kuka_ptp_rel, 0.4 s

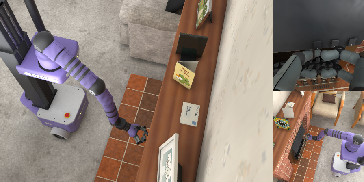R joints 18 109 -3 57 -14 -55 97, 717 -175 474, 92 -8 -37, -9 -100 0, 0, tips 0 0 147, 18 12 108, -18 11 109, -18 -11 108. Torso joints 486. Camera 799 -803 2273, -12 46 -88, 96 27 1

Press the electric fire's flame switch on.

PTP_REL {A1 -0.19, A2 0.73, A3 0.22, A4 -2.96, A5 -0.14, A6 2.25, A7 0.40}
